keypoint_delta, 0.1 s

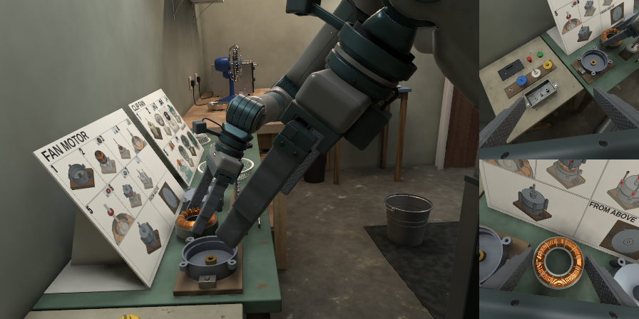R -120 361 725, -49 87 -12, -23 0 97, 98. L 16 168 362, -51 82 27, 48 0 88, 128. Base. Camera 403, -2 30 95, 100 5 0

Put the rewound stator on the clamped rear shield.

R499492500497500512503500487 L500500500500500500500500500 B500500500
